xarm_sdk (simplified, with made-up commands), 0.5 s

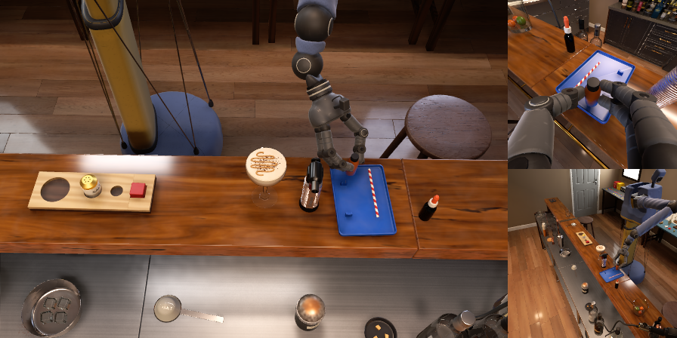R 549 -981 331, 33 -74 -59, -91 -41 1, 21, tips 0 -23 177, 15 20 179, -15 21 178. Base. Camera 203 -1598 1308, 9 54 -84, 99 -15 0
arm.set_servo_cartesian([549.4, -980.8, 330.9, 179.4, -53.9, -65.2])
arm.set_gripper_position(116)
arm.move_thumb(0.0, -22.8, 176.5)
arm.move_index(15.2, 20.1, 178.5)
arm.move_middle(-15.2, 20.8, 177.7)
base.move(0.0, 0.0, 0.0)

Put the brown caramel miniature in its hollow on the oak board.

arm.set_servo_cartesian([480.1, -945.5, 395.0, 179.6, -53.8, -78.2])
arm.set_gripper_position(32)
arm.move_thumb(0.0, -12.2, 172.8)
arm.move_index(15.2, 10.4, 175.7)
arm.move_middle(-15.2, 14.1, 175.3)
